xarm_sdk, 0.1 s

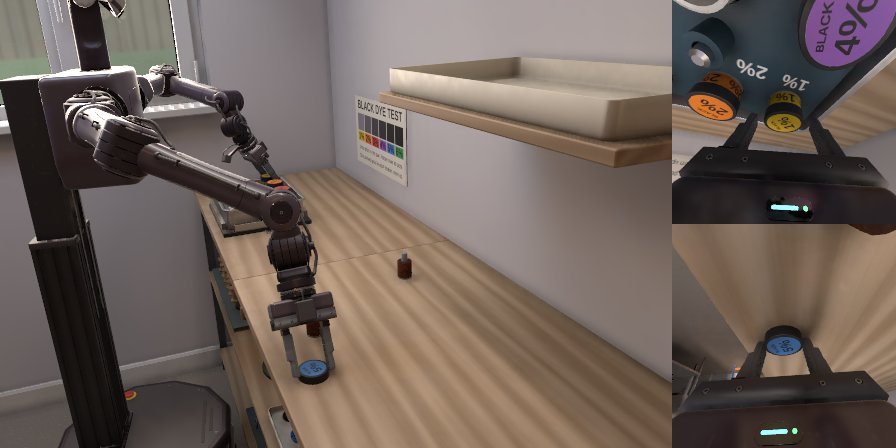R 465 -676 20, 8 -50 -86, 99 15 0, 53. L 463 357 107, 46 21 -86, -40 91 0, 75. Base. Camera 385 -1538 587, 15 93 -33, 98 -17 -6
right.set_servo_cartesian([464.7, -676.3, 19.7, 179.9, 30.2, 98.8])
right.set_gripper_position(407)
left.set_servo_cartesian([462.9, 357.3, 106.8, 179.8, 30.2, -156.2])
left.set_gripper_position(579)
base.move(0.0, 0.0, 0.0)

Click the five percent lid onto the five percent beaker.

right.set_servo_cartesian([464.8, -676.4, 19.6, 180.0, 30.1, 98.9])
right.set_gripper_position(333)
left.set_servo_cartesian([462.8, 357.0, 107.2, 179.8, 30.2, -156.2])
